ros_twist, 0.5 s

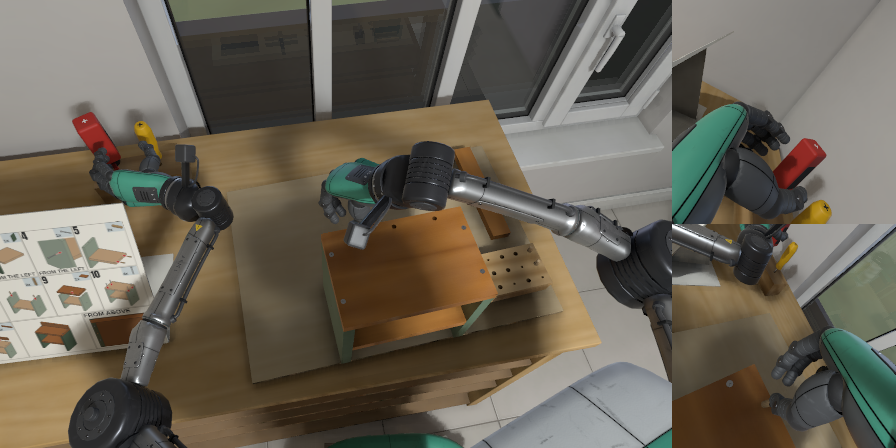R 462 135 262, 0 0 -100, 71 70 0, 14, tips 14 33 123, 24 62 125, 6 62 125, -10 41 66, -22 39 59. L 643 521 229, 89 40 -21, 38 -92 -13, 52, tips 15 -13 124, 21 -80 125, 4 -81 125, -13 -81 121, -27 -82 109. Base. Camera 98 175 880, 50 -3 -87, -6 -100 1

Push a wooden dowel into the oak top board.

right_twist: {linear: {x: 0.003, y: -0.013, z: 0.065}, angular: {x: 0.00, y: 0.00, z: 0.00}}
right_gripper: {position: 0.017}
right_thumb: {thumb_x: 0.001, thumb_y: -0.002, thumb_z: 0.002}
right_index: {index_x: 0.000, index_y: 0.000, index_z: 0.000}
right_middle: {middle_x: 0.000, middle_y: 0.000, middle_z: 0.000}
right_ring: {ring_x: 0.000, ring_y: 0.000, ring_z: 0.000}
right_little: {little_x: 0.000, little_y: 0.000, little_z: 0.000}
left_twist: {linear: {x: 0.000, y: 0.000, z: 0.000}, angular: {x: 0.00, y: 0.00, z: 0.00}}
left_gripper: {position: 0.052}
left_thumb: {thumb_x: 0.000, thumb_y: 0.000, thumb_z: 0.000}
left_index: {index_x: 0.000, index_y: 0.000, index_z: 0.000}
left_middle: {middle_x: 0.000, middle_y: 0.000, middle_z: 0.000}
left_ring: {ring_x: 0.000, ring_y: 0.000, ring_z: 0.000}
left_little: {little_x: 0.000, little_y: 0.000, little_z: 0.000}
cmd_vel: {linear: {x: 0.000, y: 0.000}, angular: {z: 0.000}}
